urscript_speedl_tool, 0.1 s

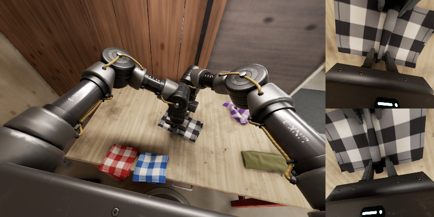R 130 610 445, -7 99 -14, -88 0 48, 30. L 79 609 352, 8 99 14, 88 0 -48, 30. Base. Camera 1448, 0 77 64, 100 0 0

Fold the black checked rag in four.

speedl(in_tool([-0.001, 0.001, 0.015, 0.00, 0.00, 0.00]), a=5) # right
rq_move(185) # right
speedl(in_tool([-0.001, -0.001, 0.012, 0.00, 0.00, 0.00]), a=5) # left
rq_move(186) # left
set_base([0.000, 0.000, 0.00])
